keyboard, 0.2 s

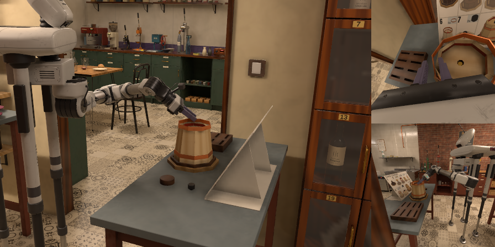R 45 398 1502, 79 61 8, 2 10 -99, 26. Base. Camera 587, 1 27 96, 100 -3 0

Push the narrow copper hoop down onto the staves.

> r19 s1 k1
